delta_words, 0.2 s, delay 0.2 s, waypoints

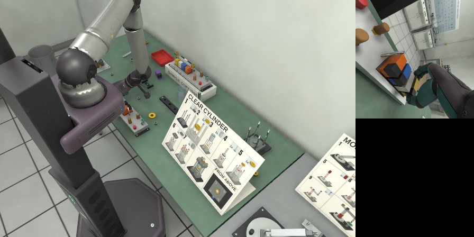R -318 949 978, -36 83 43, -78 -2 -62, 45, tips 15 15 124, 24 75 125, 6 75 125, -10 42 56, -22 41 51. Base. Camera 1009, 0 75 66, 100 0 0

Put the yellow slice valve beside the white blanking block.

R down 5 near 1 tipright 1 close 14t500506499i499497499m500497500r501499500l501499501 B500500500
